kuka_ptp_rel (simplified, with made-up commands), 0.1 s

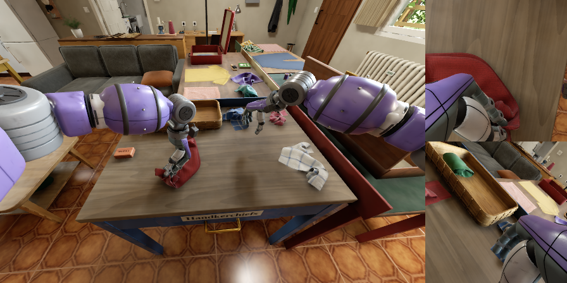R joints 105 52 -77 93 70 -56 19, 611 -200 908, 0 0 -100, 91 42 0, 52, tips 15 13 124, 21 80 125, 4 81 125, -13 81 121. L joints 119 21 -108 82 97 -90 14, 456 115 853, -57 59 -57, -39 41 82, 0, tips 15 -36 125, 23 -49 125, 4 -49 126, -12 -47 121. Torso joints 386. Base. Head -5 45. Camera 181 -7 1267, 70 -6 -71, -9 -100 0

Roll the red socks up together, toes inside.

R: GRIP(52.8)
L: PTP_REL {A1 -0.62, A2 -2.37, A3 -0.38, A4 -3.64, A5 0.35, A6 -1.50, A7 -1.59}
